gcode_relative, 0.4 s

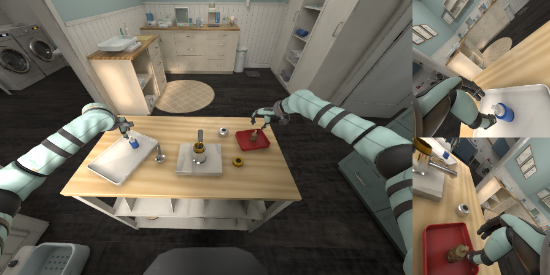R 640 -256 915, 4 4 -100, 72 69 5, 37, tips 13 15 105, 18 64 105, 3 64 106. L 603 354 905, 4 1 -100, -95 -30 -4, 41, tips 13 -13 104, 18 -66 105, 4 -66 105. Camera 153 -1 1353, 68 -1 -73, -1 -100 0

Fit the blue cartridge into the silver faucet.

T1 G91 G1 X0.0 Y0.0 Z0.0 A0.0 B0.0 C0.0 S36.6
T2 G91 G1 X1.2 Y0.1 Z-24.7 A0.0 B-0.4 C-13.4 S39.6
T2 M100 (thumb) 0.0 -1.6 0.0
T2 M100 (index) 0.0 1.2 -0.2
T2 M100 (middle) 0.0 1.4 0.0
